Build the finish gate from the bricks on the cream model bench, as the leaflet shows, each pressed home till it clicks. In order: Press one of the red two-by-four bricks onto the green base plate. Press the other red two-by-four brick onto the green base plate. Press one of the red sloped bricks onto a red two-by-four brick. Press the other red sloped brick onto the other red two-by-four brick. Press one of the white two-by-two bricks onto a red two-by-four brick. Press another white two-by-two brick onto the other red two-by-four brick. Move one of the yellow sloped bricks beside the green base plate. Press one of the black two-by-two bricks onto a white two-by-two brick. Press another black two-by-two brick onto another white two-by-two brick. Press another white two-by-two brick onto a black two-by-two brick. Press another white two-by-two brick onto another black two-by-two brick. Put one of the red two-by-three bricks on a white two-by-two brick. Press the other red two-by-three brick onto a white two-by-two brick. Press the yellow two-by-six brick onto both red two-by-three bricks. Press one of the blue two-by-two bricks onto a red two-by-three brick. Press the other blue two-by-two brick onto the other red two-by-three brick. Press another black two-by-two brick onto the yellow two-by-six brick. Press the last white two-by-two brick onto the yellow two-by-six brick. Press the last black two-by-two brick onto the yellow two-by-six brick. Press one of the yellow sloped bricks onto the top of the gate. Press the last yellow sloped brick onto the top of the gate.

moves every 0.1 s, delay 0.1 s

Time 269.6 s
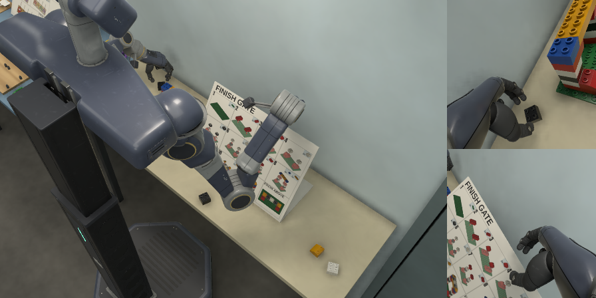C553 R546757459502600504521496598042t515518624i523575625m506575625r490540566l479539559e510771408 L435821576500600500403501475043t515482625i524425625m506424625r490459566l479461559e373772504

R513503480496501501500e508494482
R507501489e505496490
hold
hold
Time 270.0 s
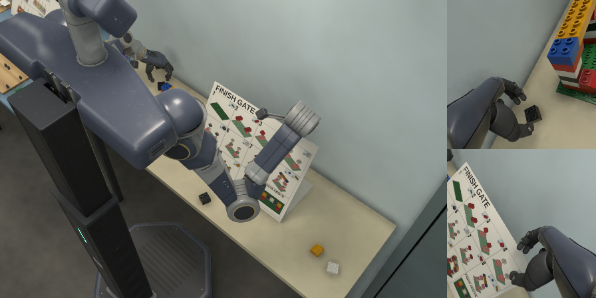C553 R551758451500600500522500598042t515518624i523575625m506575625r490540566l479539559e513770403 L435821576500600500403500475043t515482625i524425625m506424625r490459566l479461559e373772504

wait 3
L500499499
hold
L500499499
hold
hold
L500502500500507500500
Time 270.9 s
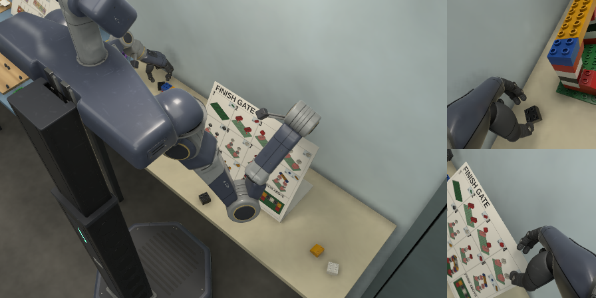C553 R551758452500600500522500598042t515518624i523575625m506575625r490540566l479539559e513770403 L435821576500600500403500475043t515482625i524425625m506424625r490459566l479461559e373772504

L501504501500512501500
L501507502500508500500
L500510500500503500500
L499515499
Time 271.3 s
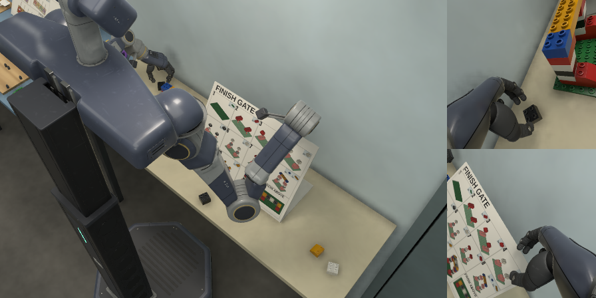C553 R551758452500600500522500598042t515518624i523575625m506575625r490540566l479539559e513770403 L435824577500600500401500486043t515482625i524425625m506424625r490459566l479461559e373770509

L499518499t500495500i500504500m500504500
L500515499t500494500i500505500m500505500
L500510499t500494500i500505500m500505500
R500500499 L499505499t499495500i500505500m500505500
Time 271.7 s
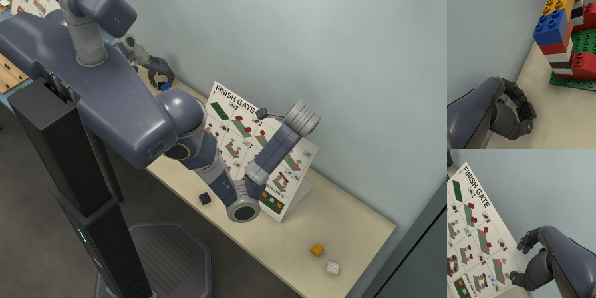C553 R551758452500600500522500598042t515518624i523575625m506575625r490540566l479539559e513770403 L435831576500600500401500486034t516478625i524429625m506428625r490459566l479461559e374770509

Lt499495500i500505500m500505500
Lt500498500i500503500m500505500
Lt501492498i499503499m500503499
L499498500t502479494i498508498m500508497r500500498l500499498
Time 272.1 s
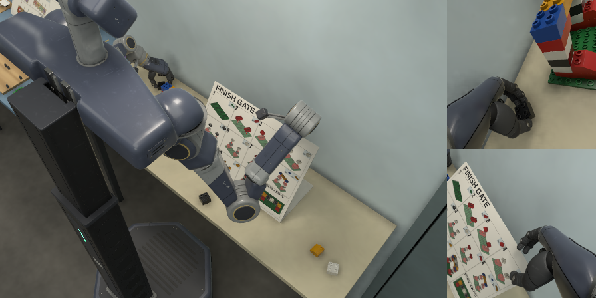C553 R551758451500600500522500598042t515518624i523575625m506575625r490540566l479539559e513770403 L435832576500600500401500486028t515476625i524432626m506432626r490459566l479461559e375771508

L500494500t503468488i498514496m499513494r500500497l501500497
L500486499t503468487i498516495m499515493r500500497l501499497
L499480499t503468488i498518495m499517493r500500497l501499498
L500477498501496499500r500500497l501499498e494500495
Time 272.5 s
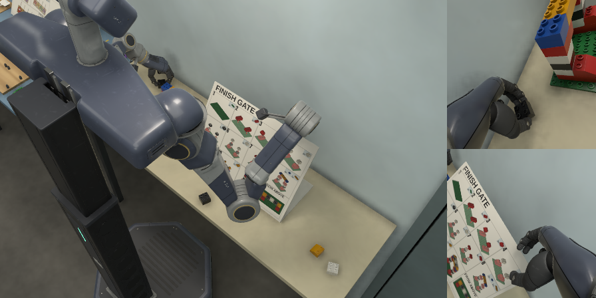C553 R551758452500600500522500598042t515518624i523575625m506575625r490540566l479539559e513770403 L435828576500600500401500486026t515472624i523432625m506432625r490459563l479460556e374770508

L503473497502492498500r500500497l500500498
L508467493503489497500t503468487r500500497l500500498
L514462489504487497500
L520462484505486497500r500499497l500499498
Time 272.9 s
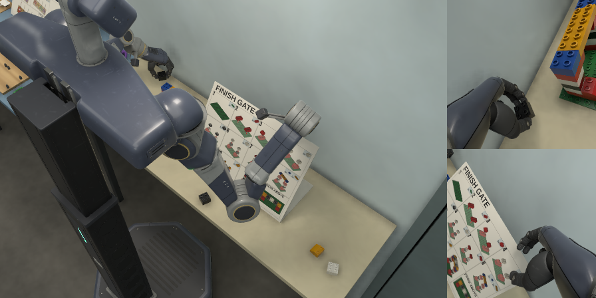C553 R551758452501600500522500598042t515518624i523575625m506575625r490540566l479539559e513770403 L439812574503600505405505471025t515473624i523432626m506432625r490459559l479460553e374773501

L524463478505485497500
L525467472503485498500
L523471467502485500500
L517477464499484501500i498517494r500499499l500499499
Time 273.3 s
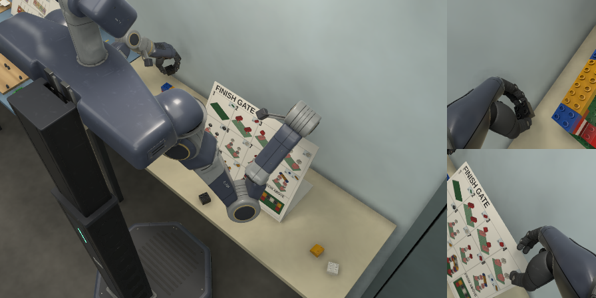C553 R551758451500600500522500598042t515518624i523575625m506575625r490540566l479539559e513770403 L450798563504599512414509450025t515473624i523432626m506432625r490459557l478459552e386779486

L511484462495484501500
L505494464494485501500
L500502467494485501500e549490444
L497510475495487501500e535487454
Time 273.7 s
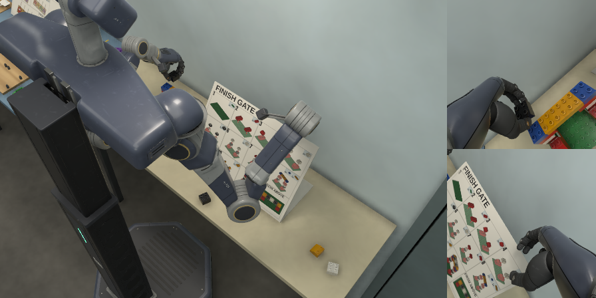C553 R551758451500600500522500598042t515518624i523575625m506575625r490540566l479539559e513770403 L453794547502600505429504430025t515473624i523433625m506432625r490458556l478458551e406778465

L497516484496490502500e520488469
L497512493497494501500e510493485
hold
hold
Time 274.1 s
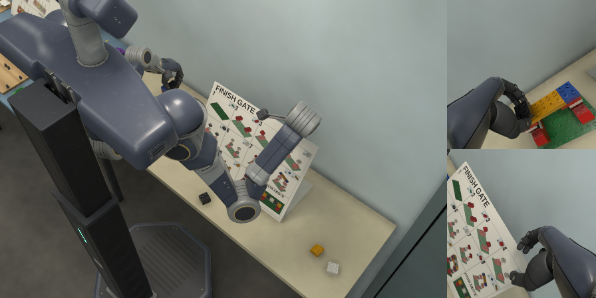C553 R551758451500600500522500598042t515518624i523575625m506575625r490540566l479539559e513770403 L452798543500600500437500423025t515473624i523433625m506432625r490458556l478458551e412774456

hold
L499505499
L499508499499501500500
L498506501
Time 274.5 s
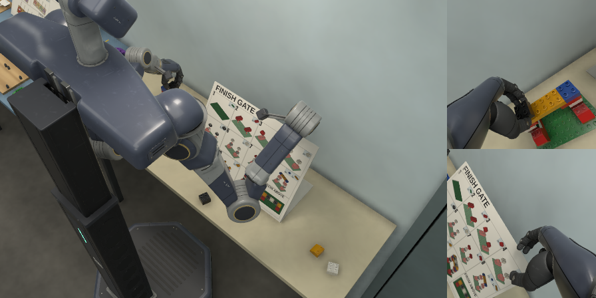C553 R551758451500600500522500598042t515518624i523575625m506575625r490540566l479539559e513770403 L452800543500600500436500423025t515473624i523433625m506432625r490458556l478458551e412774455

L496502503
L497501500
L499501497
L500501499
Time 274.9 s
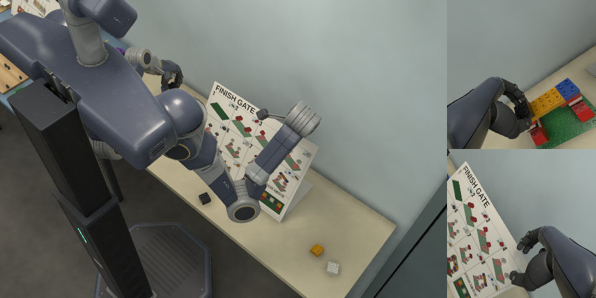C553 R551758451500600500522500598042t515518624i523575625m506575625r490540566l479539559e513770403 L452801543500600500436500423025t515473624i523432625m506432625r490458556l478458551e412774455

L500501502
L498501501
L496501499
L498502499
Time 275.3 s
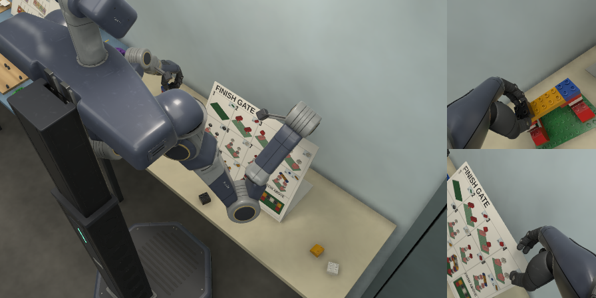C553 R551758451500600500522500598042t515518624i523575625m506575625r490540566l479539559e513770403 L452801543500600500436500423025t515473624i523433625m506433625r490458556l478458551e412774455

L500503499
L500506500
L500510500
hold
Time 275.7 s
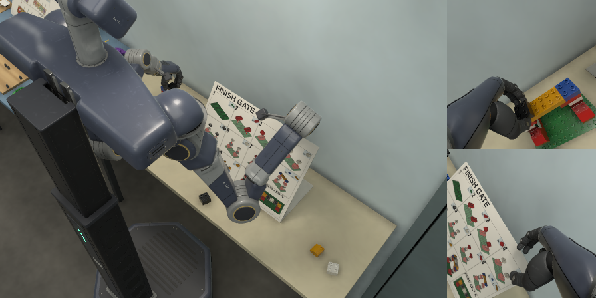C553 R551758451501600500522499598042t515518624i523575625m506575625r490540566l479539559e513770403 L452802543500600500436500423025t515473624i523433625m506433625r490458556l478458551e412774455

L500507499
hold
hold
R503505492t500499500i501501500e497501492 L500509500
R509512482e492502484 L500511500t502475492i499512497m500511496
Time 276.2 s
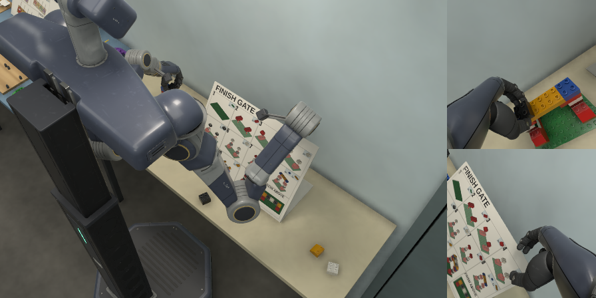C553 R551758451500600500522499598042t515518624i523575625m506575625r490540566l479539559e513770403 L452802543500600500436500423025t515474624i523433625m506433625r490458556l478458551e412774455

R514519474e488502477 L499507499t500491498i500504499m500504499
R517524469e486502473 L499503499t500501500i500499500m500499500
R519528465e485503480 L500501499t500502500i500498500m500498500
R519528463500500500500e486503489 L499498499t500503500i500497500m500497500
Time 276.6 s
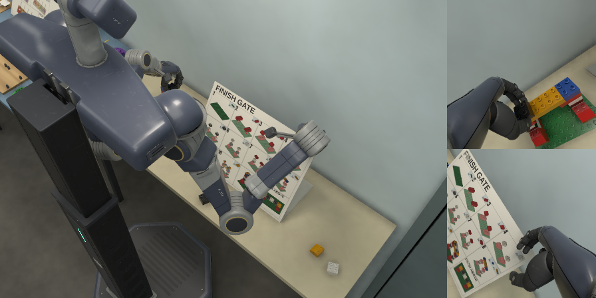C553 R557766440500600500522500598043t515518624i524576625m506575625r490540566l479539559e508771394 L452802543500600500436500423028t514475624i524432625m506432625r490458556l478458551e412774455

R518529463 L499494499t500503500i500496500m500496500
R518530463 L499490500t501507500i500494500m500494500r500500503l500502504
R517532463499501500500 L498485500t501505500i500496500r500501504l500501503e499502506
R516533465 L498481501r500502507l501502505e498504510
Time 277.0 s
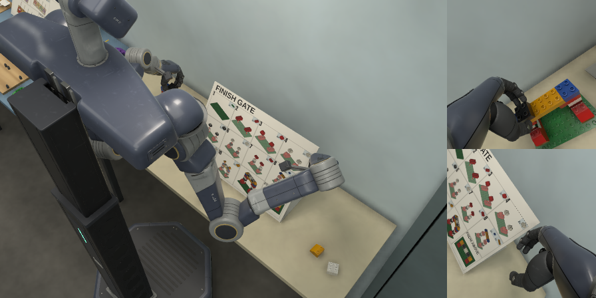C553 R567782422500600501522499598043t515518624i524576625m506575625r490540566l479539559e502772389 L452799543500600499436500423040t515481624i524426625m506426625r490458558l478459553e411775457

R515534466 L494480503501501499500l500500503e493506514
R514535466500501499500 L489478505502502499500t500499500r500501505l500500503e490507516
R513535465 L485472508503503498500r500500502l500500502e482509526
R512534465499501500500 L480467511504504498500r500500502l501501503e465511541
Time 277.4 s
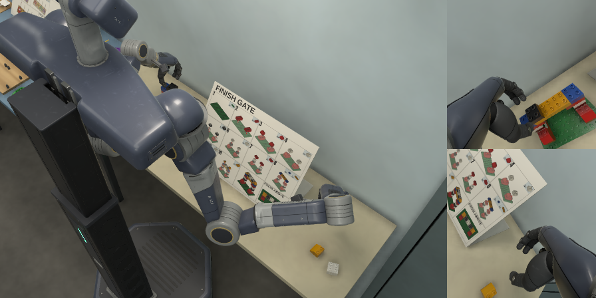C553 R574798406499600501523499597043t515518624i524576625m506575625r490540566l479539559e502771386 L449789545501600502434502425042t515482624i524425625m506425625r490460565l478460557e407778465

R512533465499502500500 L478464512504505498500e449508553
R512532465 L477462513504505497500
R510530467500501499500 L477462515506506497500
R509527471500502499500 L479464515506507497500
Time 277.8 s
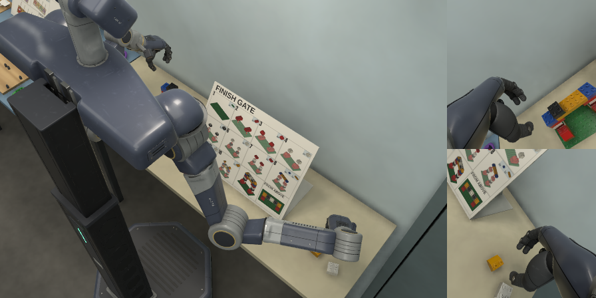C553 R580811393499600500525500597043t515518624i524576625m506575625r490540566l479539559e504769383 L441775550504600508430509429041t515481624i524425625m506425625r490460566l479461559e390779482

R507521477 L483469515501504499500e459481550
R505515483499501499500 L487475516495501502500e461473557
R502507491 L492482514491499504500e475471554
R500501498 L496488510490498505500
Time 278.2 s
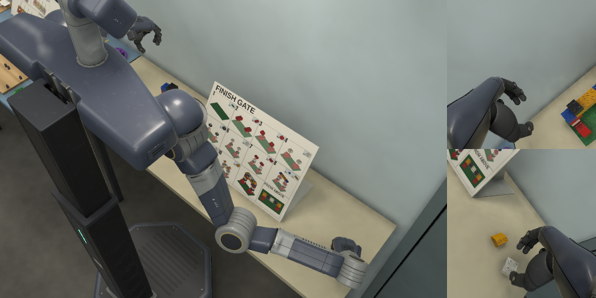C553 R584822382500600500527500596043t515518624i524576625m506575625r490540566l479539559e509764379 L434760557504600508426508434041t515481624i524425625m506425625r490460566l479461560e370768510

L498494505494499504500
hold
hold
hold
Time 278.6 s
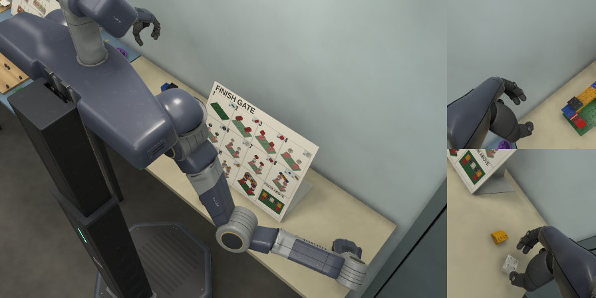C553 R584822382500600500527500596043t515518624i524576625m506575625r490540566l479539559e509765379 L433758559500600500426500432041t515481624i524425625m506425625r490460566l479461560e369764517

hold
hold
hold
hold
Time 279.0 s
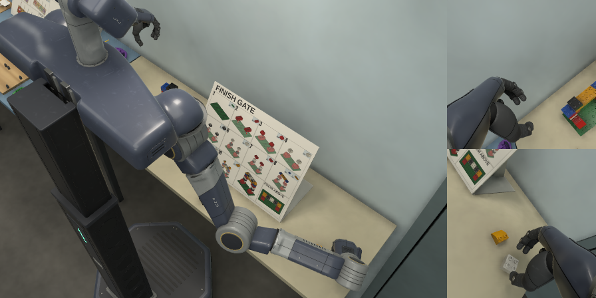C553 R584822382500600500527500596043t515518624i524576625m506575625r490540566l479539559e509765379 L433758559500600500426500432041t515481624i524425625m506425625r490460566l479461560e369764516

hold
R499505499
R499512498500501500500
R499517499 L499500500
R499518500t500504500i500496500m500497500
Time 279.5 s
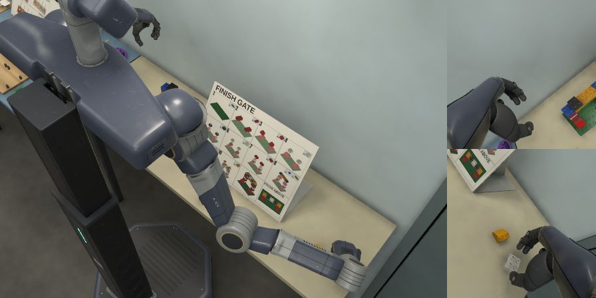C553 R584824381500600500528500596043t515518624i524576625m506575625r490540566l479539559e510764380 L433758559500600500426500432041t515481624i524425625m506425625r490460566l479461560e369764516

R499515500t500505500i500495500m500496500
R499510500t500505500
R499505500t500504500i500496500m500496500
Rt500504500i500496500m500496500
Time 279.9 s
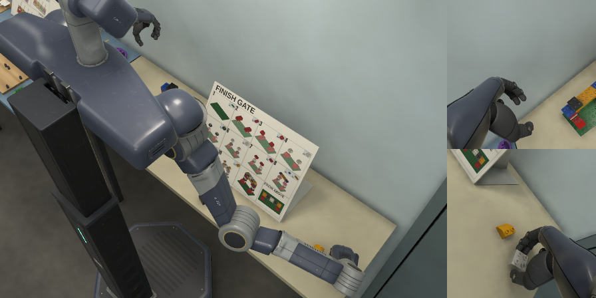C553 R584831381500600500528500596035t515522624i524571625m506572625r490540566l479539559e511764380 L433758559500600500426500432041t515481624i524425625m506425625r490460566l479461560e369764516

Rt500504500i500496500m500496500
Rt500499500i500496500m500496500
R499500499t500506499i499498500m500498500
Rt502519495i498493498m500494498r500501498l500500498
Rt503531489i498488496m500489495r500500497l501500497
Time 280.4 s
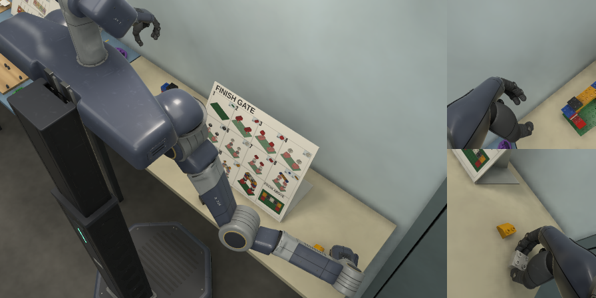C553 R584832381500600500528500596028t515524624i524567625m506568625r490540566l479539559e511764380 L433758559500600500426500432041t515481624i524425625m506425625r490460566l479461560e369764516

Rt503532488i498485495m500486494r500500497
Ri498483495m499485494r500500497l501501497
R499499500r500500497
R499496500r500500497l500500498
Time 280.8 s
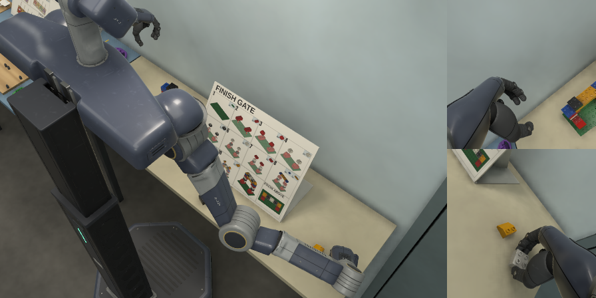C553 R584832381500600500528500596026t515527624i523568625m506568625r490540562l479540556e511764380 L433758559500600500426500432041t515481624i524425625m506425625r490460566l479461560e369764516

R499493500r500500497l500500498
R499487500
R498482501r500501498l500501498
R494480508500500501500
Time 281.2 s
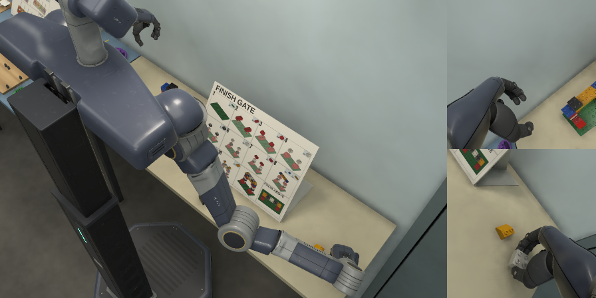C553 R584829381500600500528500596026t515527624i523568625m506568625r490540559l479540553e510764380 L433758559500600500426500432041t515481624i524425625m506425625r490460566l479461560e369764516

R490480517500500502500
R484477526500500502500r499501499l500501499
R480472533499500502500
R477470536499500502500
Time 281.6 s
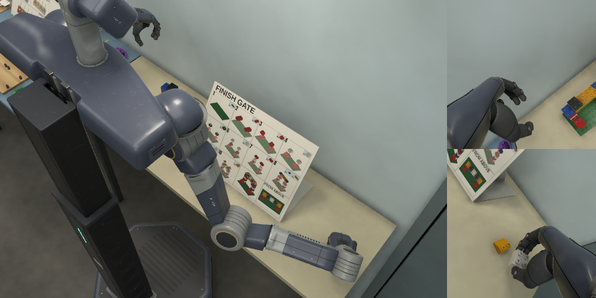C553 R580819388498600500528501596026t515527624i523568625m506568625r490541557l478541552e504769383 L433758559500600500426500432041t515481624i524425625m506425625r490460566l479461560e369764516

R476470537500500502500r500501499
R475471537500500503500
R474472537
R473472537500500502500
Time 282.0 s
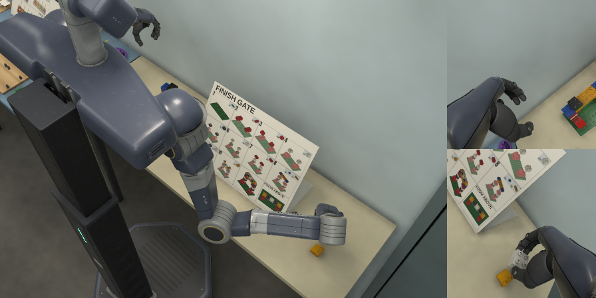C553 R568805407495600498528504596026t515527624i523568625m506568625r490542556l478542551e494775393 L433758559500600500426500432041t515481624i524425625m506425625r490460566l479461560e369764516

R472472537500500502500
R472473536500500502500
R471474536500500503500
R469475536
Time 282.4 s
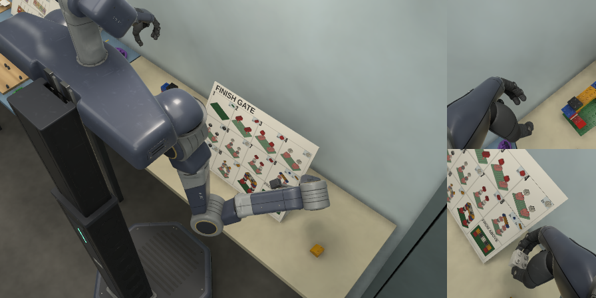C553 R555793423492600497528505596026t515527624i523568625m506568625r490542556l478542551e489778398 L433758559500600500426500432041t515481624i524425625m506425625r490460566l479461560e369764516

R469476535500500502500
R468477535500500502500
R466478535500500502500
R465479534500500503500e498500502
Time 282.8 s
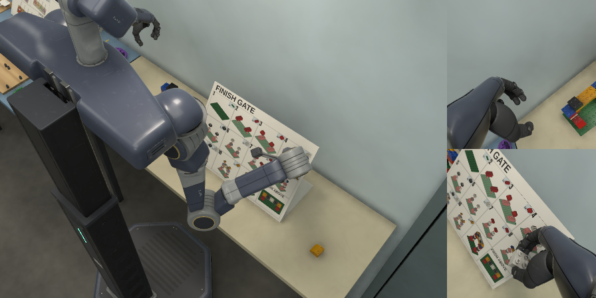C553 R543783437490599496528506596026t515527624i523568625m506568625r490542556l478542551e486779402 L433758559500600500426500432041t515481624i524425625m506425625r490460566l479461560e369764516

R464480533
R463482532500500502500
R461484532
R460487532501502501500t502530489r500501499
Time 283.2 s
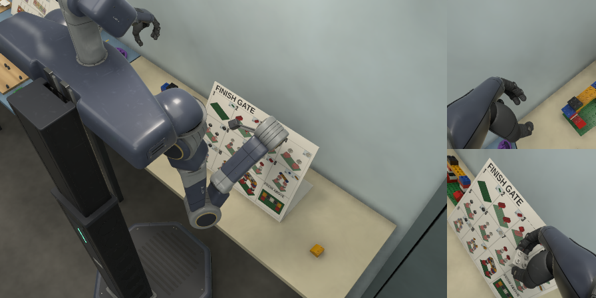C553 R524774454487599495528508596026t515527624i523568625m506568625r490542556l478542551e486779404 L433758559500600500426500432041t515481624i524425625m506425625r490460566l479461560e369764516

R460490533501504500500
R461492535501505499500e507500504
R462495537501504498500e515499505
R464499538501504499500e520497509
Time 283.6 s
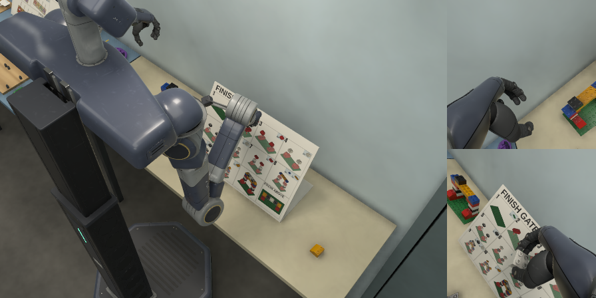C553 R507770470488599497533507594025t514527624i523567625m506568625r490543556l478542551e489779406 L433758559500600500426500432041t515481624i524425625m506425625r490460566l479461560e369764516

R465502539501504499500e524495515
R466505539501504499500e526493522
R467507540501505499500
R468509541501505499500
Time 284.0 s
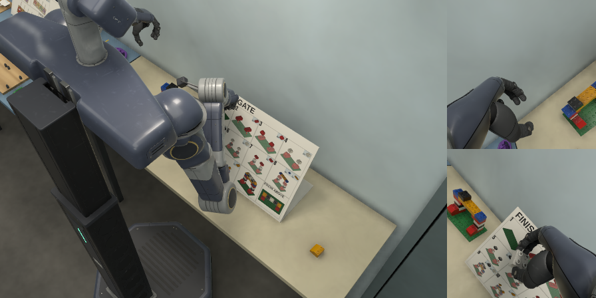C553 R491771488490599498539506592025t514527624i523567625m506568625r490543556l478542551e501775416 L433758559500600500426500432041t515481624i524425625m506425625r490460566l479461560e369764516

R469511541501505499500
R470513541501505499500
R471515541501505499500
R473518541501505498500e499487536
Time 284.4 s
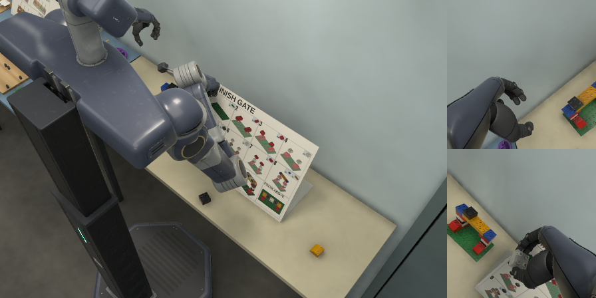C553 R477776507493600499546505589025t514527624i523567625m506568625r490543556l478542551e504770434 L433758559500600500426500432041t515481624i524425625m506425625r490460566l479461560e369764516

R475520541501505498500e496487535
R476522540501506499500e490488533
R478524539501507499500e486488531
R481525535501507498500
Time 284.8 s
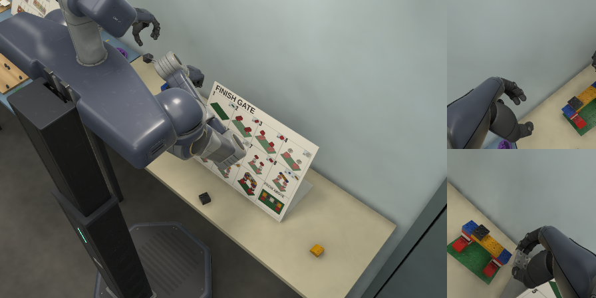C553 R466786525496600500553502585025t514527624i523567625m506568625r490543556l478542551e500764449 L433758559500600500426500432041t515481624i524425625m506425625r490460566l479461560e369764516

R485525529500507498500
R491522519500507498500
R496518511501506498500
R499511504501504499500
